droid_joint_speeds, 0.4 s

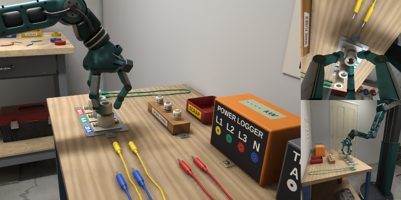R joints -17 14 85 -9 -61 -165, 517 116 66, 0 1 -100, -100 -6 0, 40, tips 0 -29 153, 24 14 152, -24 14 152. Torso joints 825. Base. Camera 505 -589 347, 17 92 -36, 98 -17 3

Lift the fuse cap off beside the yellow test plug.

[-0.05, 0.02, -0.01, -0.22, -0.07, 0.35, 0.71, 0.000, 0.000, 0.000, 0.000, 0.000, 0.000, 0.000, 0.000, 0.000, 0.000, 0.000, 0.000, 0.000]
